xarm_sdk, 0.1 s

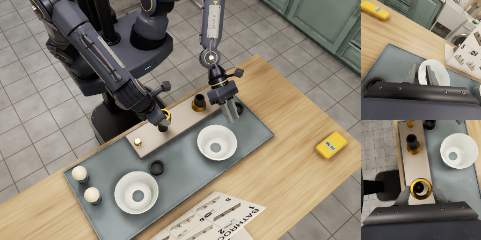R 487 -72 137, 3 42 -91, 100 -7 0, 56. L 628 131 119, 79 -10 -61, 14 -93 34, 26. Base. Camera 948 -348 1006, -41 31 -86, 59 80 1
right.set_servo_cartesian([486.7, -71.9, 136.6, 179.8, -24.9, 86.0])
right.set_gripper_position(435)
left.set_servo_cartesian([627.8, 131.3, 118.8, 151.1, -45.9, 30.5])
left.set_gripper_position(203)
base.move(0.0, 0.0, 0.0)

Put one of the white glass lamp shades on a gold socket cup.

right.set_servo_cartesian([477.3, -67.7, 127.9, 180.2, -25.2, 87.3])
right.set_gripper_position(389)
left.set_servo_cartesian([638.9, 131.9, 107.6, 148.0, -45.5, 32.7])
